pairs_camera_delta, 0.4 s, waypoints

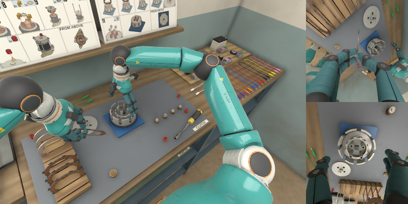R -136 4 730, -12 69 72, 74 54 -40, 126, tips 0 -75 145, 12 74 146, -12 74 146. L -221 82 509, 8 40 91, 3 -92 40, 0, tips 0 9 145, 12 -7 147, -12 -7 147. Base. Camera 692, 9 -68 -73

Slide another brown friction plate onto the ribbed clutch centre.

R: position x=-16 y=-10 z=-45 rotation rx=-14.5 ry=-8.2 rz=+11.9 thumb thumb_x=+0 thumb_y=+0 thumb_z=+0 index index_x=+0 index_y=+0 index_z=+0 middle middle_x=+0 middle_y=+0 middle_z=+0 | L: position x=-4 y=-33 z=+38 rotation rx=+10.1 ry=+16.0 rz=+14.7 thumb thumb_x=+0 thumb_y=-7 thumb_z=-3 index index_x=+0 index_y=+5 index_z=-3 middle middle_x=+0 middle_y=+6 middle_z=-2
